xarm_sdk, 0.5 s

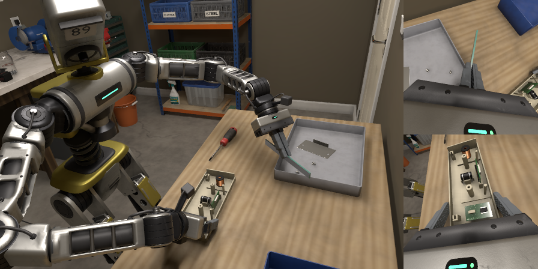R 423 -142 19, -1 77 -64, 100 1 0, 99. L 611 99 101, 51 -46 -73, -67 -74 0, 3. Base. Camera 719 -639 622, -38 77 -51, 91 39 -10
right.set_servo_cartesian([423.1, -141.6, 18.8, -179.6, -50.5, 90.6])
right.set_gripper_position(766)
left.set_servo_cartesian([610.9, 98.7, 101.5, 179.8, -42.9, -41.8])
left.set_gripper_position(20)
base.move(0.0, 0.0, 0.0)

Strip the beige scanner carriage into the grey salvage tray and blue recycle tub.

right.set_servo_cartesian([422.8, -141.9, 9.9, -179.8, -49.9, 90.6])
right.set_gripper_position(689)
left.set_servo_cartesian([697.1, 148.3, 74.5, 179.7, -43.0, -23.2])
left.set_gripper_position(3)
